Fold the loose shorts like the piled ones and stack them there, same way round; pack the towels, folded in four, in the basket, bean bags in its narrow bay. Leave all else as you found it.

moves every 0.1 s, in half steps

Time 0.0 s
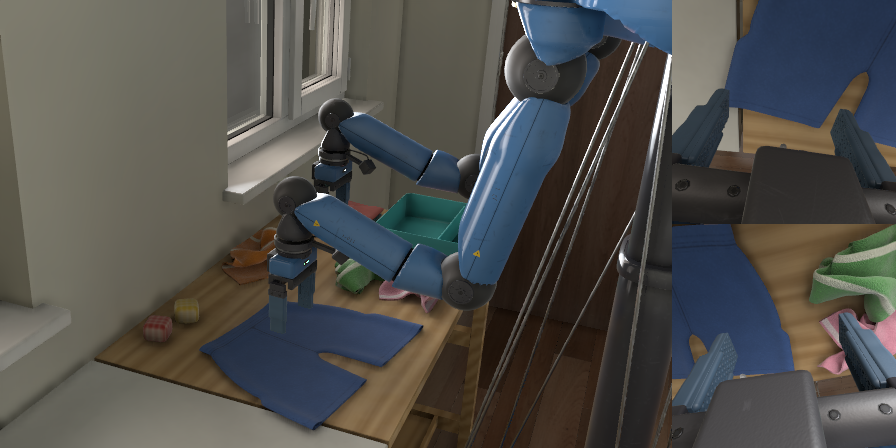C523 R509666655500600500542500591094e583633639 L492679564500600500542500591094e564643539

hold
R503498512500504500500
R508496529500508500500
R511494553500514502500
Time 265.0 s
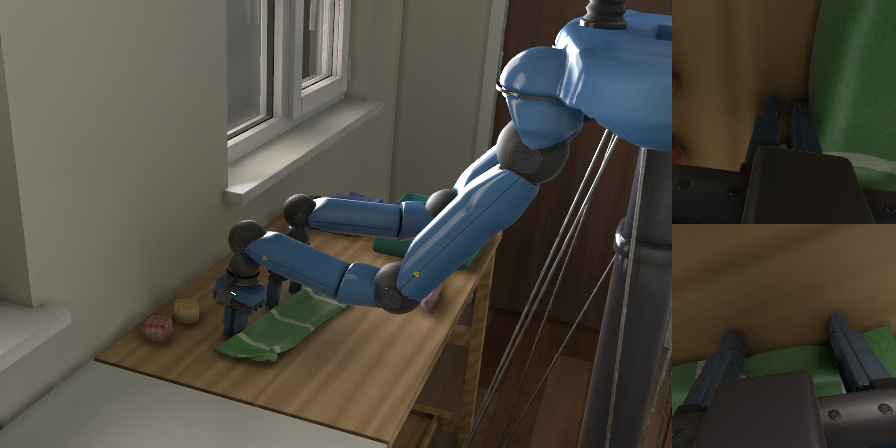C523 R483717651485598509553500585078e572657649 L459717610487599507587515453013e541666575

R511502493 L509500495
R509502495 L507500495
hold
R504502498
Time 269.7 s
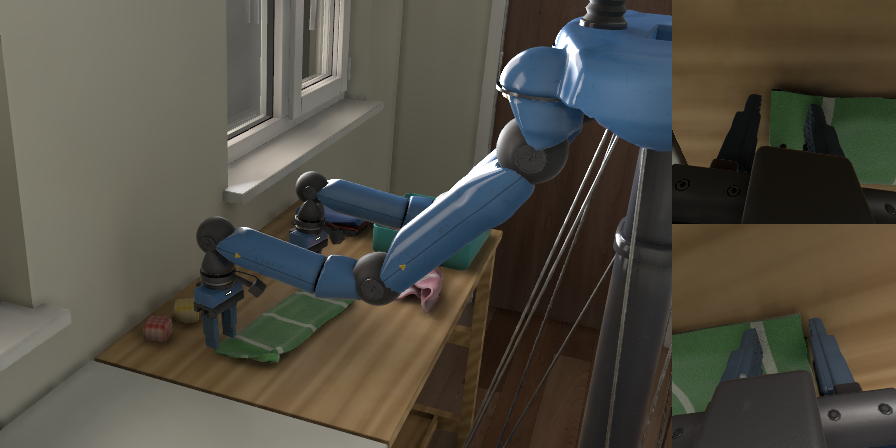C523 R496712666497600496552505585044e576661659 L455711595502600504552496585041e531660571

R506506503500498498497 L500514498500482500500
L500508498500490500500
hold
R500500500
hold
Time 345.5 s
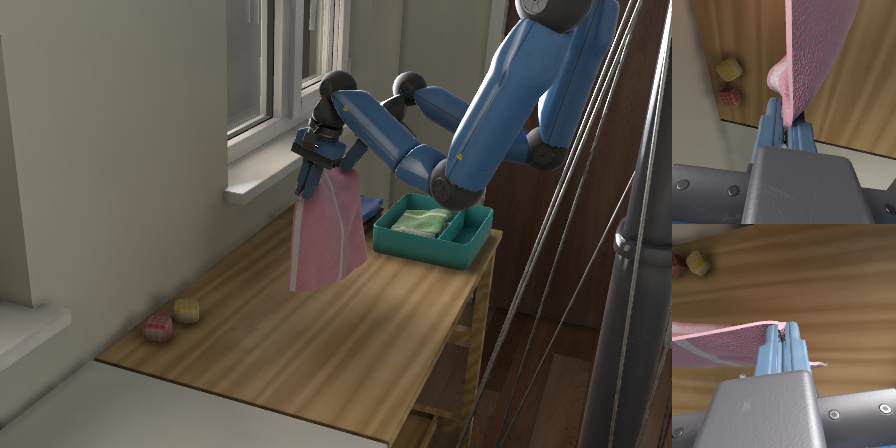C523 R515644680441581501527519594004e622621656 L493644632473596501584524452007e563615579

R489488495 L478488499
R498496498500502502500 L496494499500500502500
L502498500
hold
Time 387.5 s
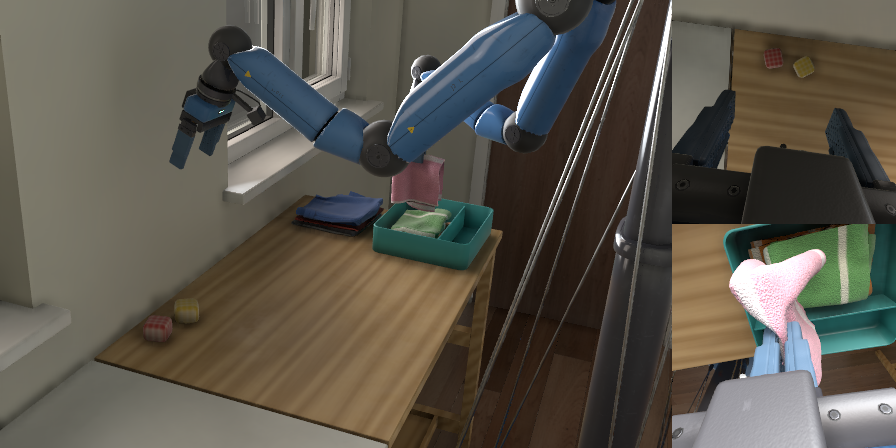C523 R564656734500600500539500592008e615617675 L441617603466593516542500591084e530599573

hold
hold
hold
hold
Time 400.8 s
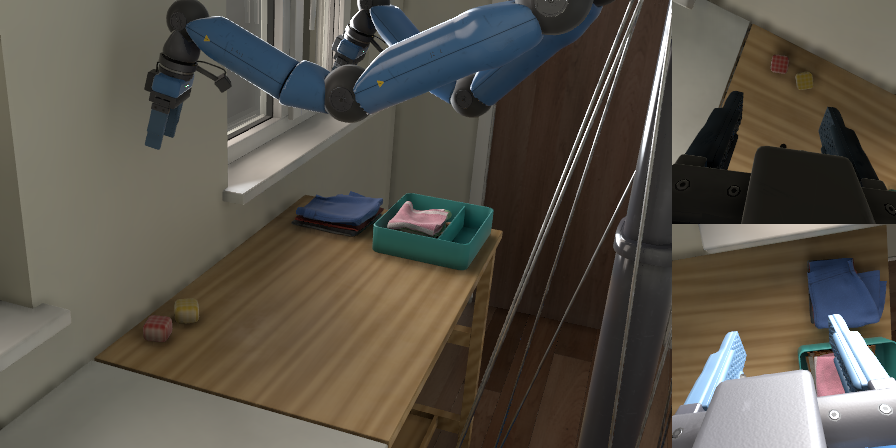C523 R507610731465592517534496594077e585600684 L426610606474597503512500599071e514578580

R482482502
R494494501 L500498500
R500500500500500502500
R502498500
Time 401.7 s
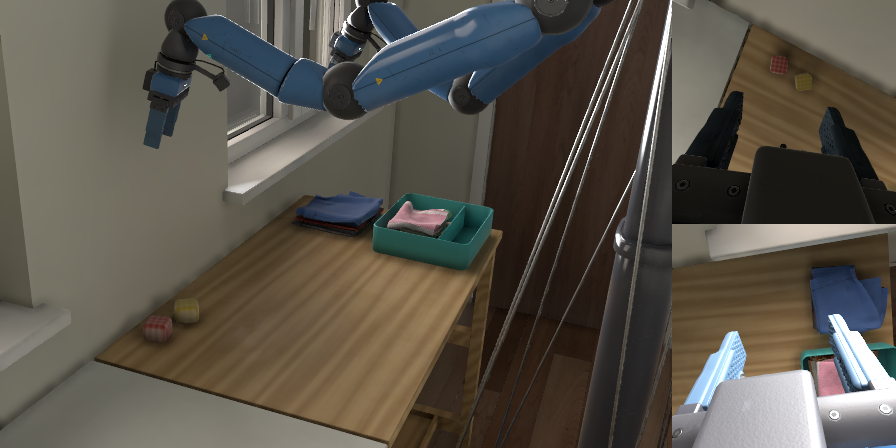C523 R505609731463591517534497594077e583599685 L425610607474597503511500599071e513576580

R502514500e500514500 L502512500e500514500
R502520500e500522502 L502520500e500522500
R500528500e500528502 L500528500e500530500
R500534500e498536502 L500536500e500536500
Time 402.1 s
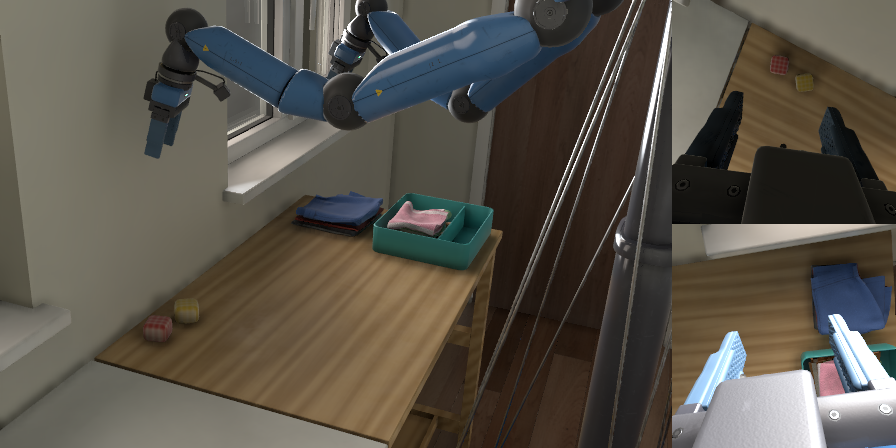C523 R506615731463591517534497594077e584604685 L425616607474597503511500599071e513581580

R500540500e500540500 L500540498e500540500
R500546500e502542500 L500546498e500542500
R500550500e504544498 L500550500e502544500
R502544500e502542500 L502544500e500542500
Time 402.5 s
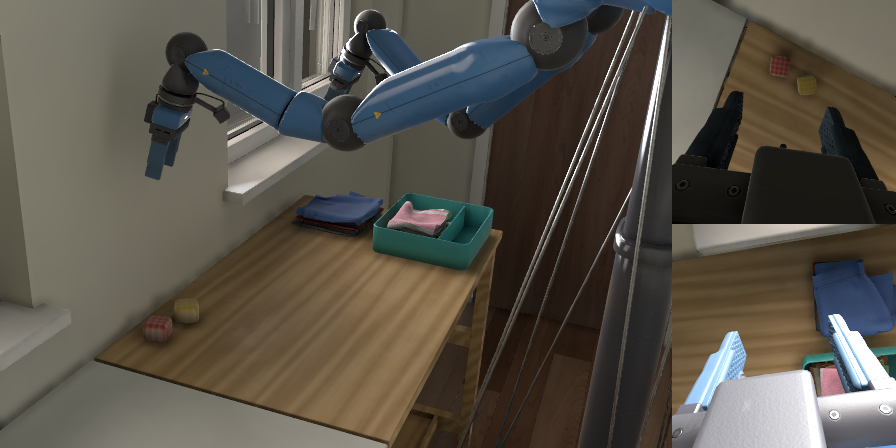C523 R505625731463591517534497594077e584613685 L425626606474597503511500599071e513590580

R502540500e500540500 L502540500e500540500
R500540500e500540500 L500540500e500540500
R500540500e500540500 L500540500e500540500
R500536500e498538502 L500536500e500538500
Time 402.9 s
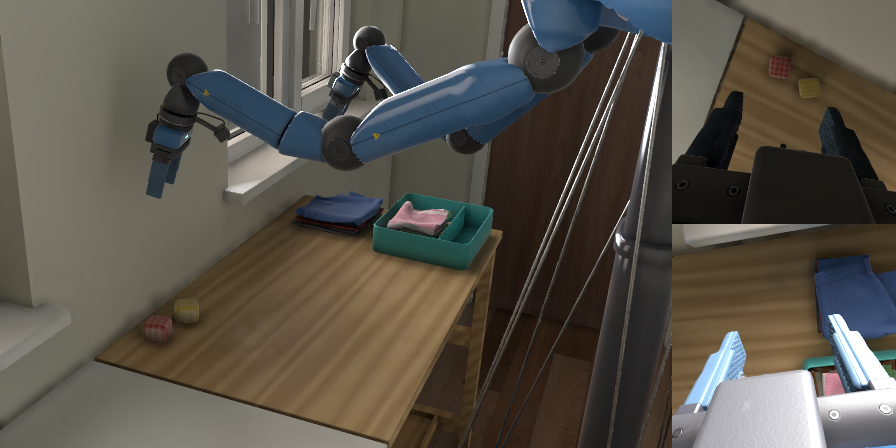C523 R506633731463591517534497594077e584622685 L425634606474597503511500599071e513599580

R500538500e500538500 L502538500e500540500
R502538500e500538500 L502538500e500538500
R502536498e500538500 L502536500e500538500
R500536500e498538500 L500534500e498538500
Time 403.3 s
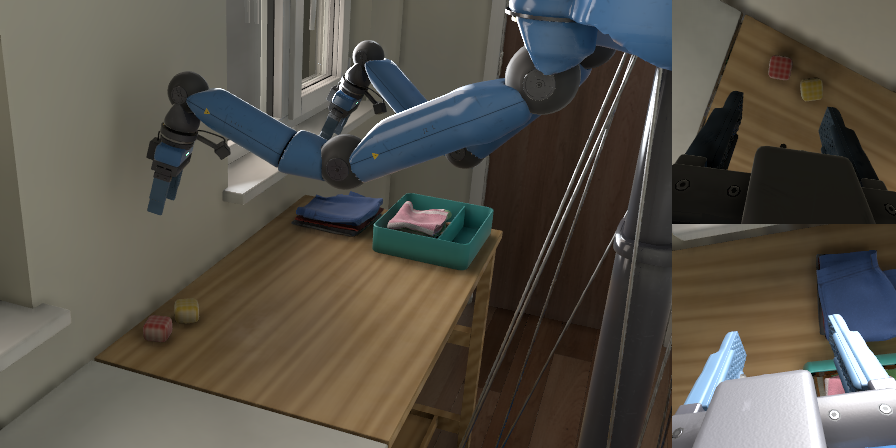C523 R506642731463591517534497594077e584631685 L425643606474597503511500599071e513608580

R500536500e498540502 L500536500e498538500
R500540500e500540500 L500540500e500540500
R500540500e500540500 L500542500e500540500
R502540500e500540500 L502540500e500540500
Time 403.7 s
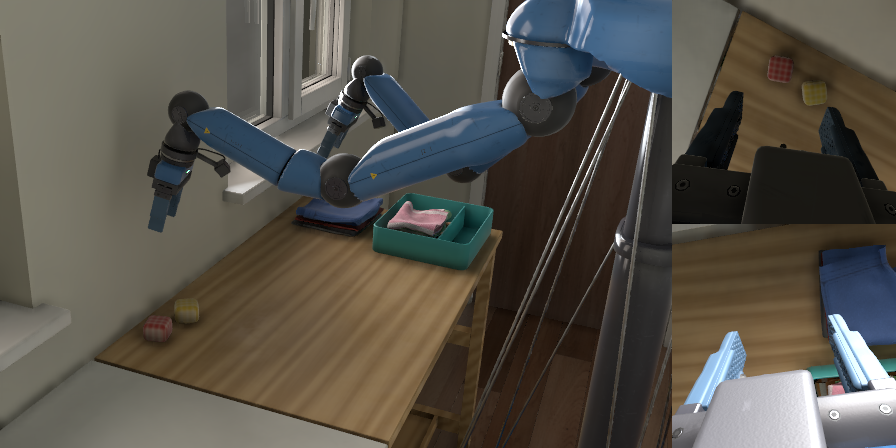C523 R505652731463591517534497594077e584639685 L425653607474597503511500599071e513617580

R502536500e500538500 L502536498e500540500
R500536500e500538500 L500536498e500538500
R500536500e498538500 L500538500e498538500
R500540498e500540500 L500540500e500540500
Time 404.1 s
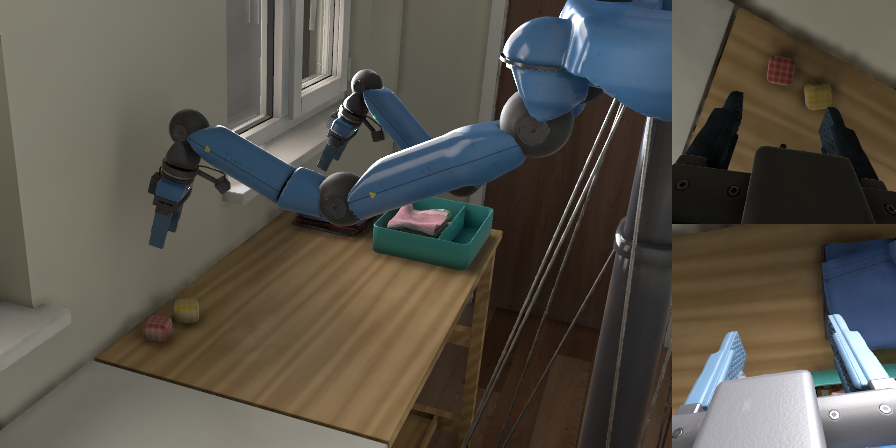C523 R506659731463591517534497594077e584648685 L425660606474597503511500599071e513625580

R500540498e500540500 L500540500e500540500
R502540500e500540500 L502540500e500540500
R502538500e500538502 L502536500e500538500
R500536500e500538502 L502534500e500538500
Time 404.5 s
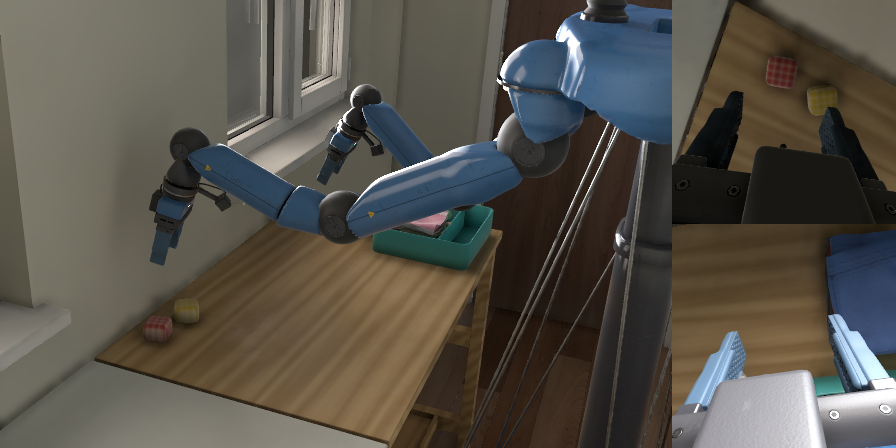C523 R506669731463591517534497594077e584657685 L425670606474597503511500599071e513634580

R500536500e498538502 L500536500e498538500
R500538500e498540502 L500538500e498538500
R500540500e500540500 L500540500e500540500
R500538500e500540500 L500538500e500540500
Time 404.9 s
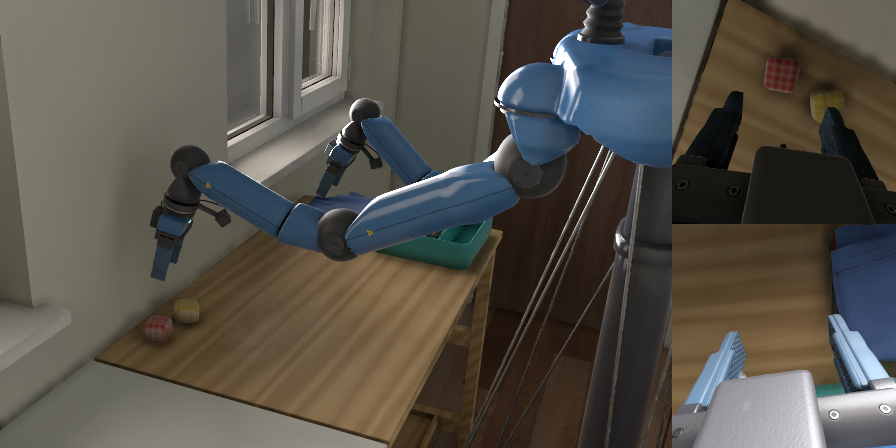C523 R505678731463591517534497594077e584666685 L425679606474597503511500599071e513643580

R502540500e500540500 L500540500e500540500
R502540500e500540500 L500542500e500540500
R502540500e500540500 L502540500e500540500
R500536500e500538500 L502536500e500540500
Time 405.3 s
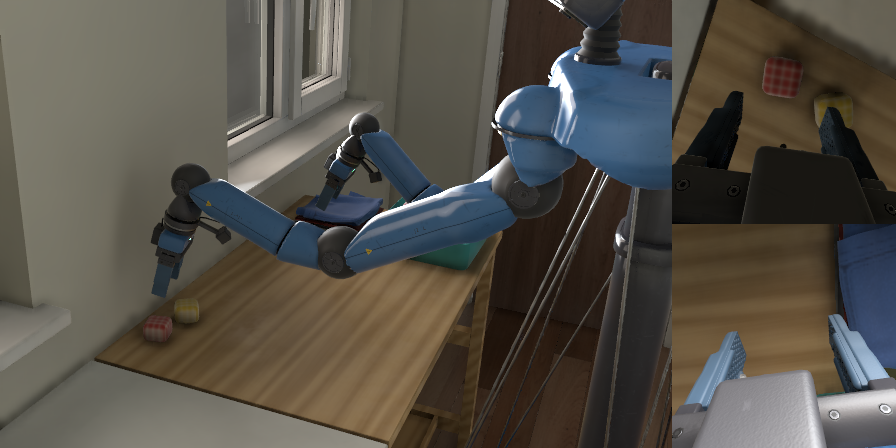C523 R506687731463591517534497594077e584675685 L425688606474597503511500599071e513652580

R500534500e498538502 L500534500e500538500
R500530500e496536502 L500530500e498536500
R500524500e496532502 L500524500e498532500
R500518498e498522502 L500518500e498522500
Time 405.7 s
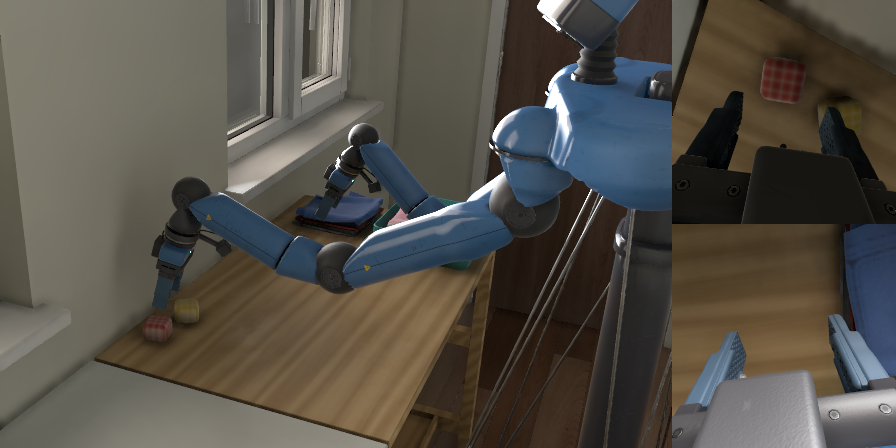C523 R505692731463591517534497594077e583682685 L425693607474597503511500599071e513660580

R502510498e500512500 L500510498e500510500
hold
L502500500
hold
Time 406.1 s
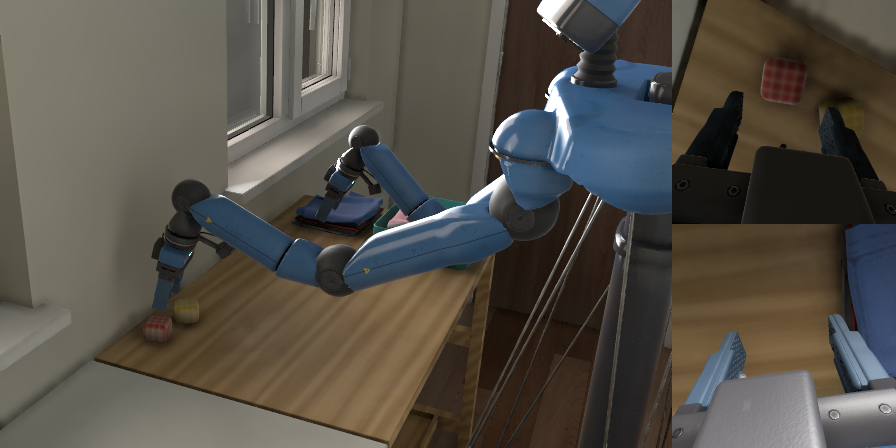C523 R506694731463591517534497594077e583684685 L425695606474597503511500599071e513661580

hold
hold
R500500500 L498508500
L496516501
L494526501
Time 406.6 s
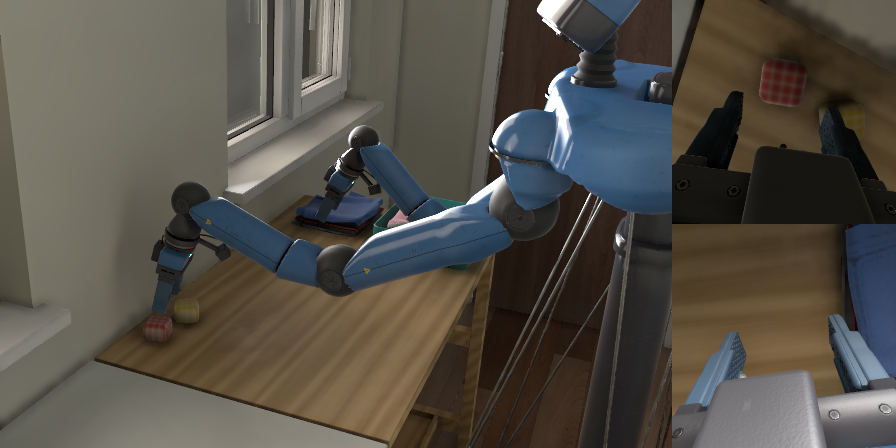C523 R506694731463591517534497594077e583684685 L425696607474597503511500599071e513661580

L492532501
L490536501
R500500500 L488536502
L490536501
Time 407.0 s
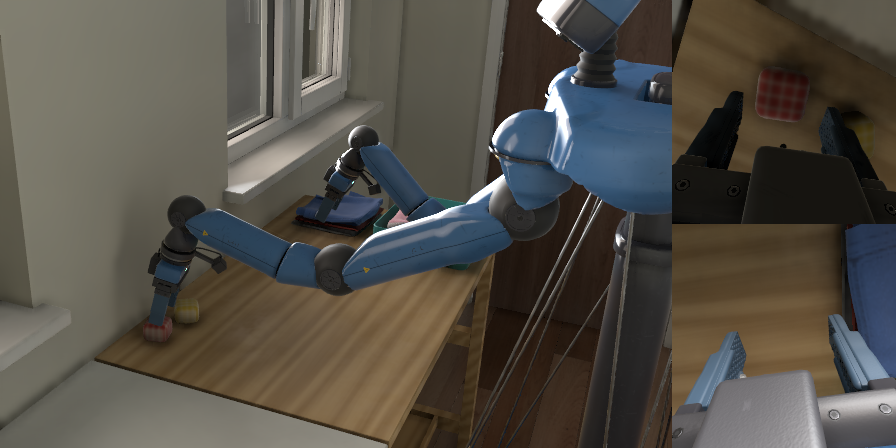C523 R506694731463591517534497594077e583684685 L423704607474597503511500599071e513661580

L490536501
L490534501
L490532501
L492528501
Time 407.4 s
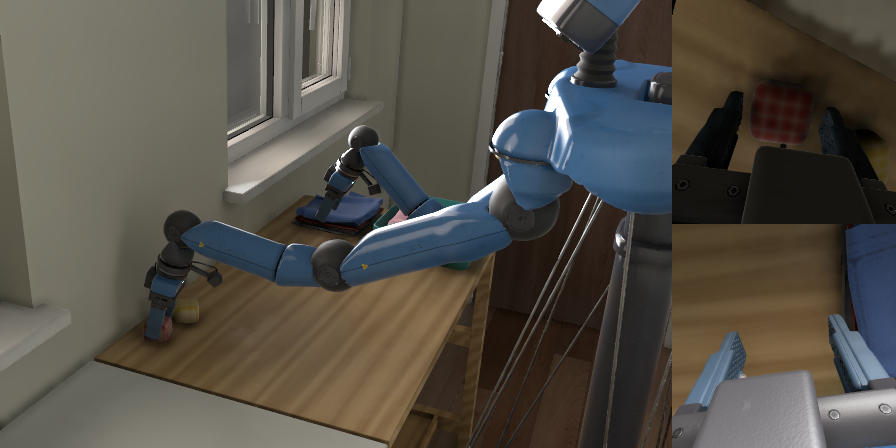C523 R506694731463591517534497594077e583684685 L420712607474597503511500599071e511658581

L496520502
L498510502
hold
hold
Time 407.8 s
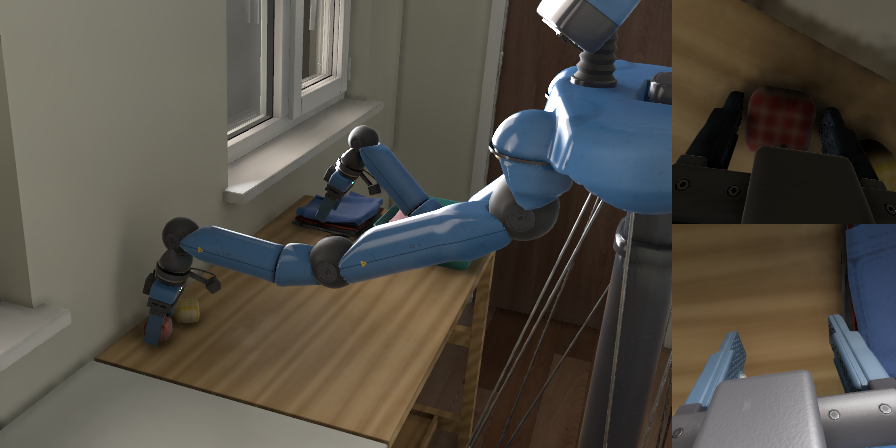C523 R506694731463591517534497594077e583684685 L420715608474597503511500599071e511657581

hold
L500500498500500500497
hold
L500498500
hold
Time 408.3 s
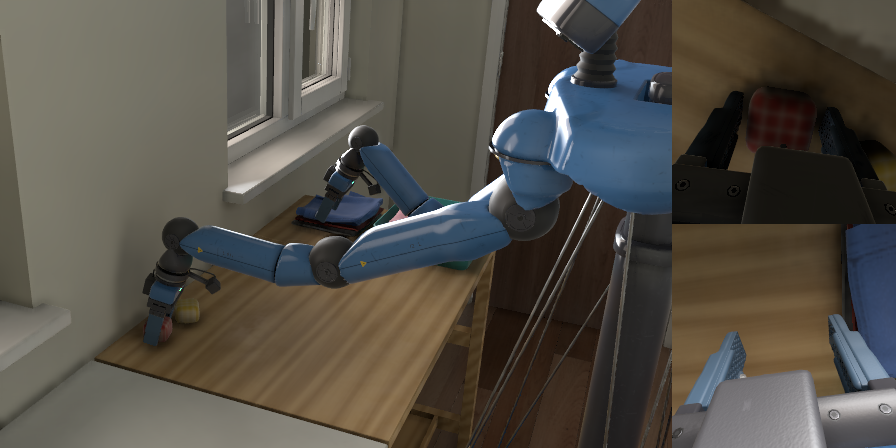C523 R506694731463591517534497594077e583684685 L420715607474597503511500599068e511657581

hold
L502500500500500500497
hold
L500500500500500500497
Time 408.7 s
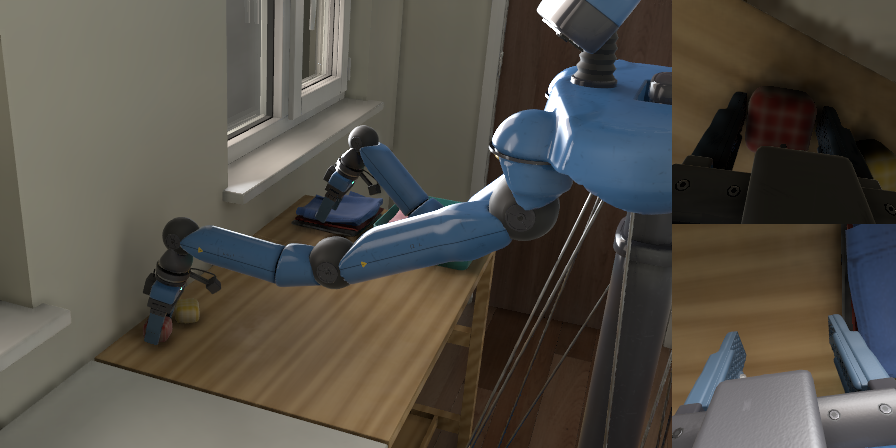C523 R506694731463591517534497594077e583684685 L420715607474597503511500599062e511657581

hold
L500498500500500500497
hold
L502500500500500500497
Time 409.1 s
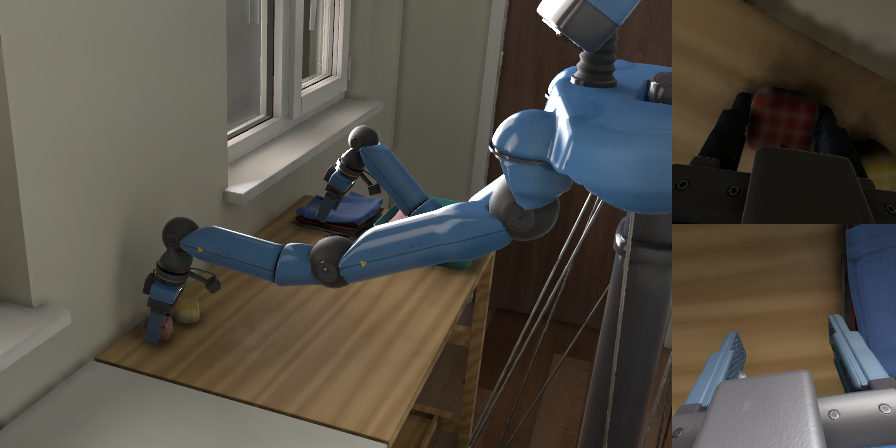C523 R506694731463591517534497594077e583684685 L420715607474597503511500599056e511657581

hold
L500500500500500500497
L500500500
hold
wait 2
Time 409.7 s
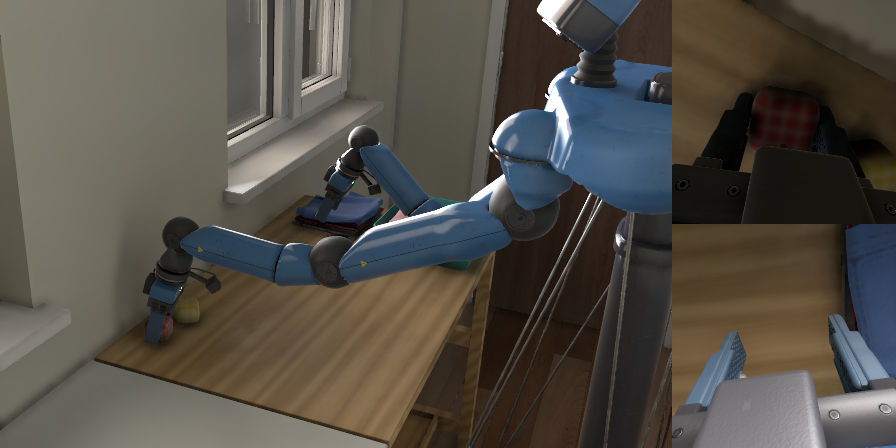C523 R506694731463591517534497594077e583684685 L420715608474597502511500599056e511657581

L502486500
L504470499
L508456497
L512448497
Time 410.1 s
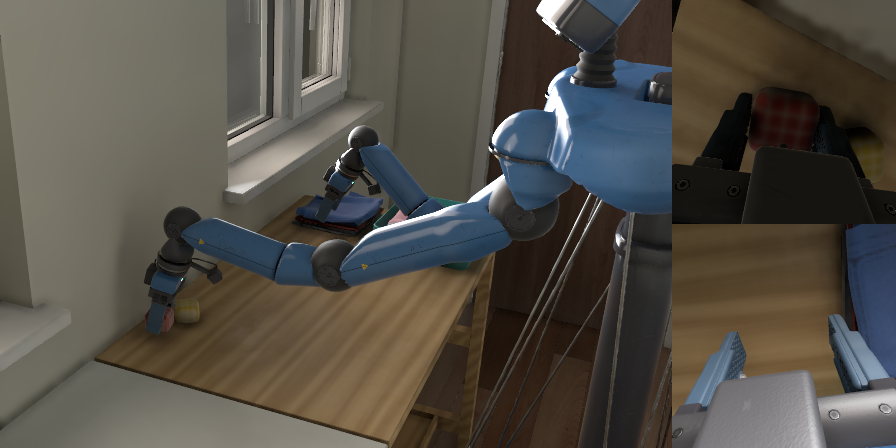C523 R505694731463591517534497594077e583684685 L421708607474597503511500599056e512659581

L518450496501502504500
L524456497501504510500
L533460494502504512500
L541462491501506510500
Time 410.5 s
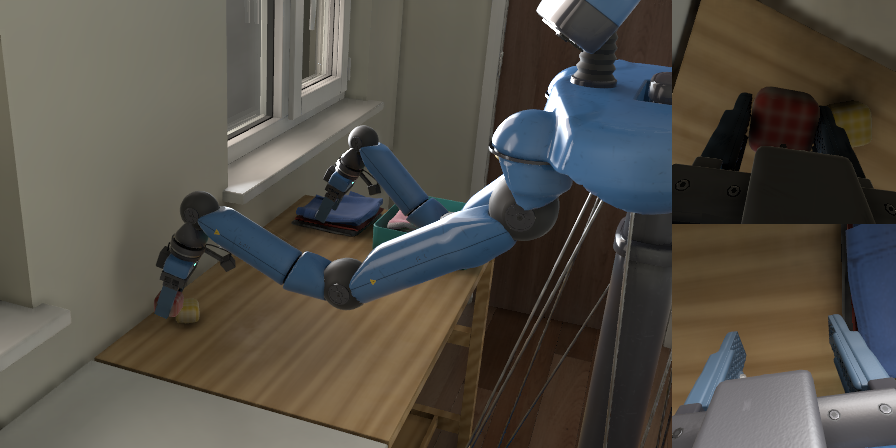C523 R505694731463591517534497594077e583684685 L427698606467594505514500599056e517667579

L549466488501506510500
L551470487502504512500
L547480490501504510500
L537488493501504506500
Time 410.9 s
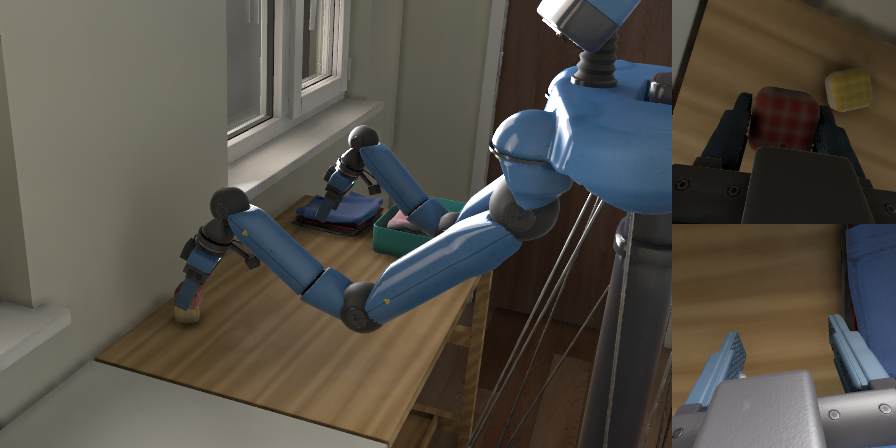C523 R506694731463591517534497594077e583684685 L437693604461592507517500599056e525678577

L520496495
hold
hold
hold
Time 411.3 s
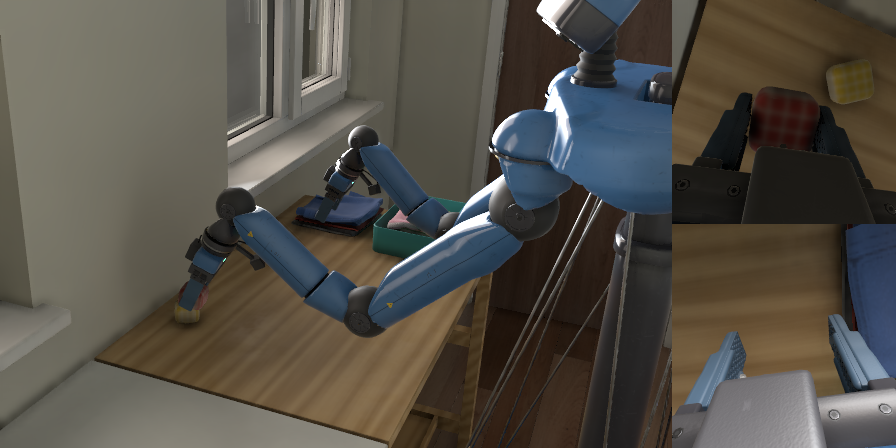C523 R505694731463591517534497594077e583684685 L439692603460591507518500598056e527680577

B500500501
B501502508
L500498500 B502506520
B502511534
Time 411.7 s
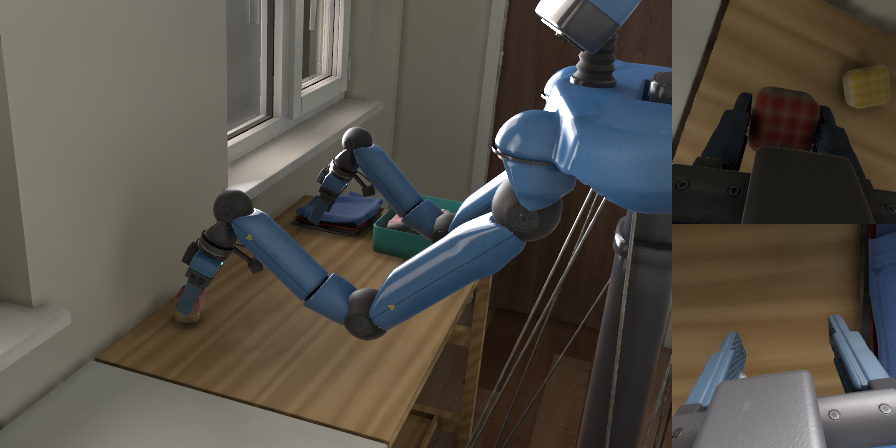C523 R499694725462591515530497595077e580684683 L438692595460591505513500599056e527680573

B503514546
B504517557
B504519565
B504521570
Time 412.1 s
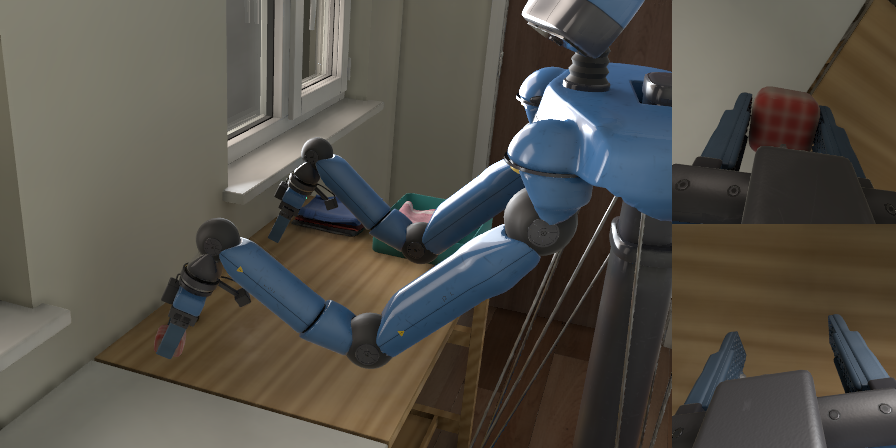C523 R473694692460591508512497599077e562684667 L436692553460591498495500600056e527680550

B504521572
B504520570
B504519566
B504518560
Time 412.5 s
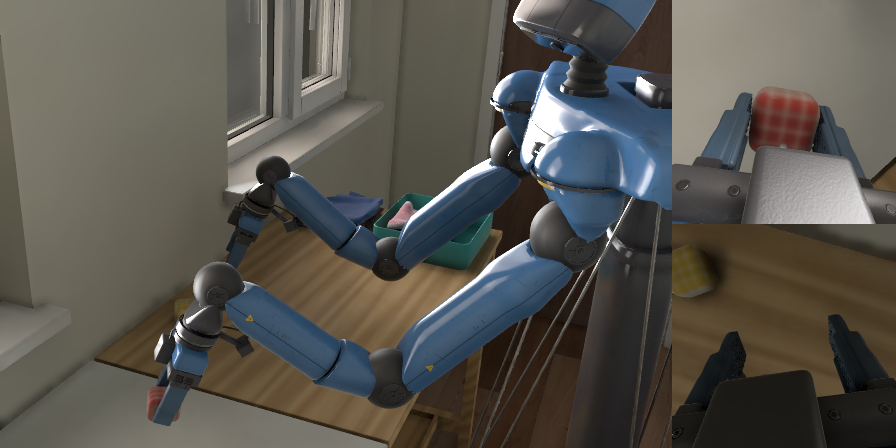C523 R451694649460591500491496600077e543684644 L444692506461591490475500597056e534680522

B503515549
B502510537
B501506524
B501503510
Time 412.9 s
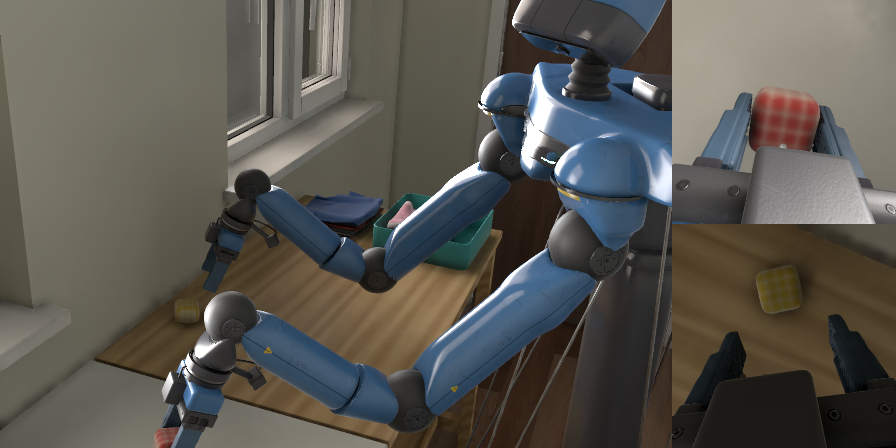C523 R444694628460591496481496598077e534684629 L451693484462591486465500594056e541680507

hold
hold
hold
hold
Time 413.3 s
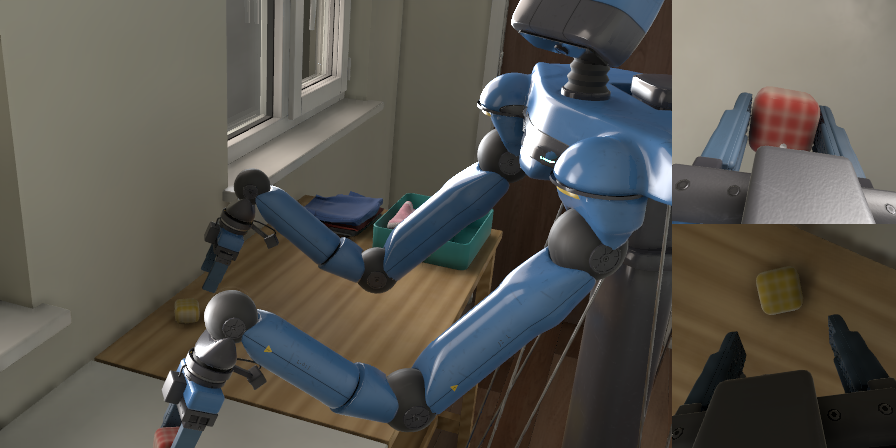C523 R444694629460591496481497598077e534684629 L451692485462591486465500594056e541680507

hold
hold
hold
R492504501499500496500
R484510498499500494500
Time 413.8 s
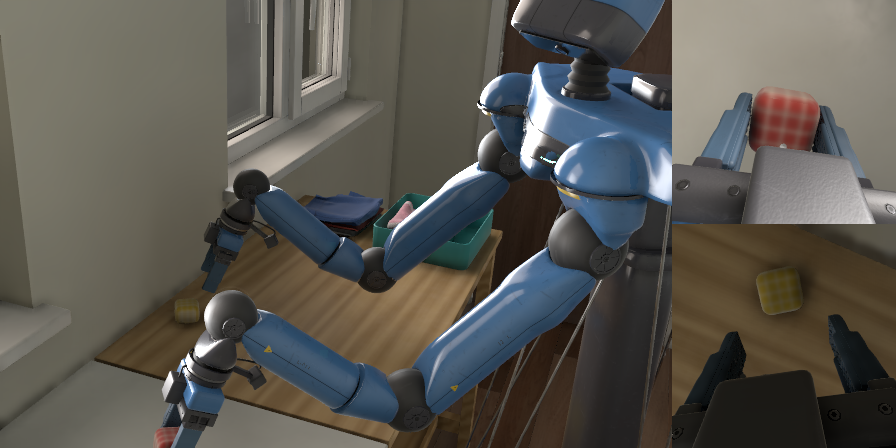C523 R444694629460592496481497598077e533683629 L451692485462591486465500594056e541680507

R477516497501500490500
R473520497500500486500
R473524497500500486500
R475526497500500486500
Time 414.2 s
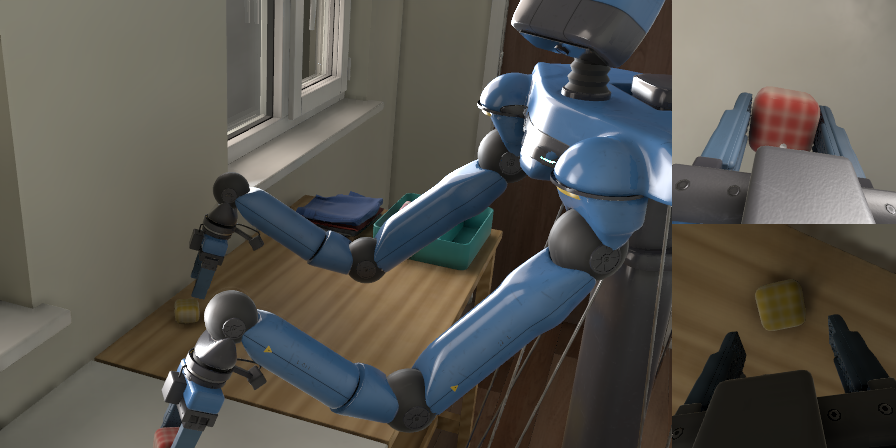C523 R437699628470595496481499598077e527677628 L451692485462591486465500594056e541680507

R482528498500500488500
R486528500500500488500
R488530498
R488532498500500498497
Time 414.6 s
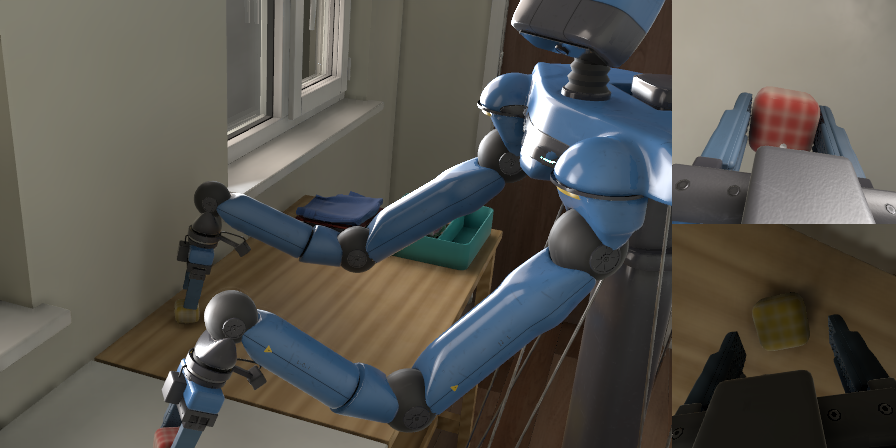C523 R434706627478597496481500598077e523672628 L451692485462591486465500594056e541680507

R492536499
R494536499
R496532499
R498522500
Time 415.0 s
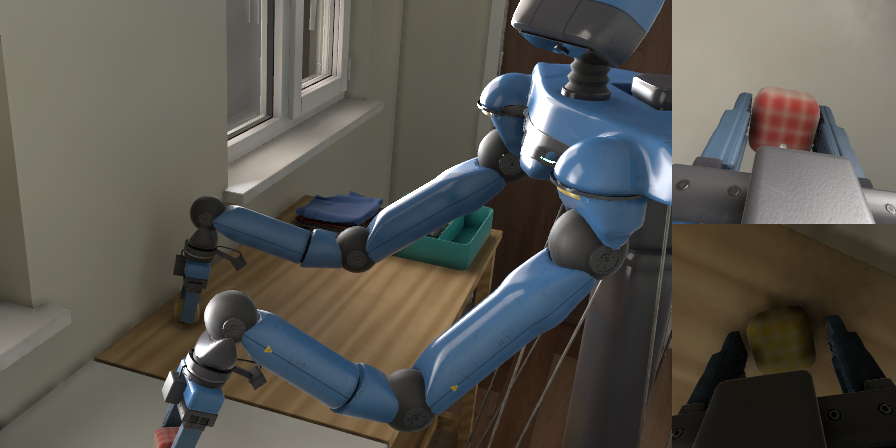C523 R432714627478598496481500598074e523672628 L451692485462591486465500594056e541680507

R500510500
hold
hold
R500498500500500500497
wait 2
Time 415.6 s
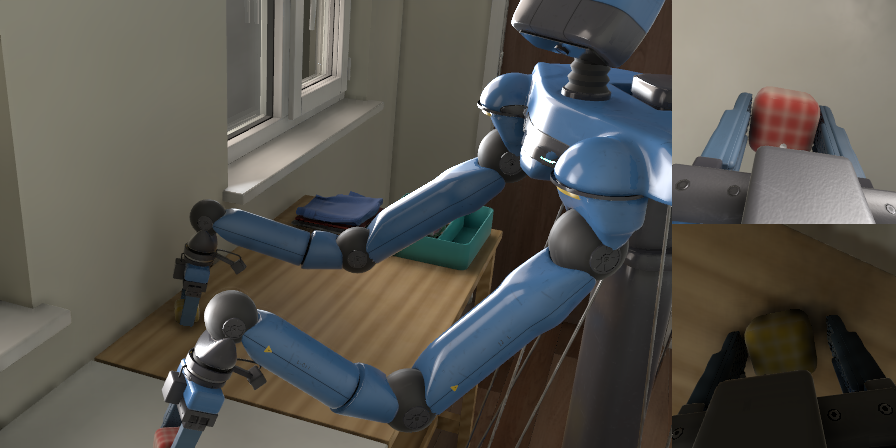C523 R432715627478598496481500598074e523672628 L451692485462591486465500594056e541680507

hold
hold
R502500500500500500497
hold
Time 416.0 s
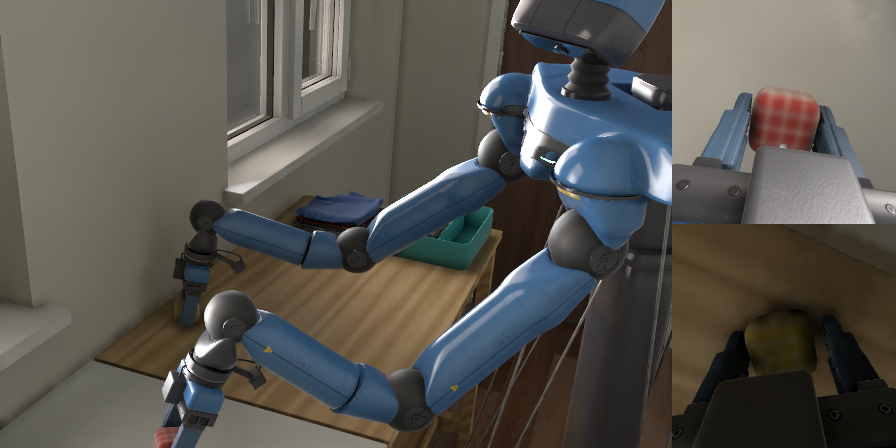C523 R432715627478598496481500598068e523672628 L451692485462591486465500594056e541680507

R500500500500500500497
hold
R500498500500500502497
hold
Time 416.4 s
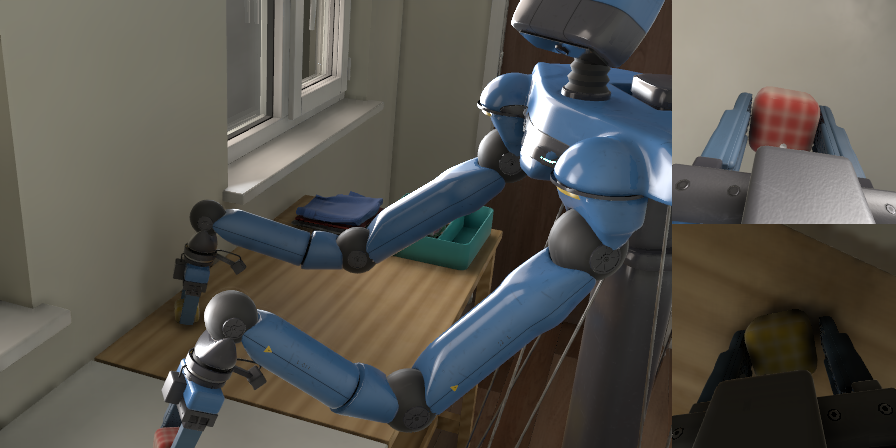C523 R432715627478597496481500598062e523672628 L451692485462591486465500594056e541680507

R502500500500500500497
hold
R500498502500500500497
hold
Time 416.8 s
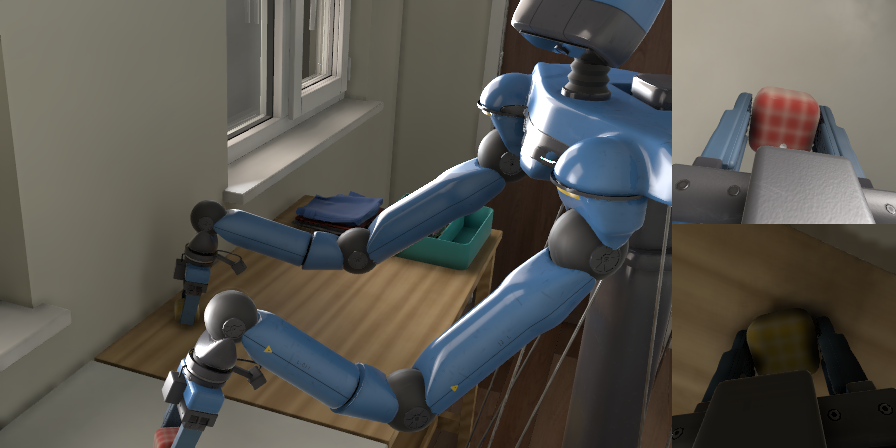C523 R432715627478597496481500598057e523673628 L451692485462591486465500594056e541680507

R500498500500500500497
hold
R500498500500500500497
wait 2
R502496500 L500496500
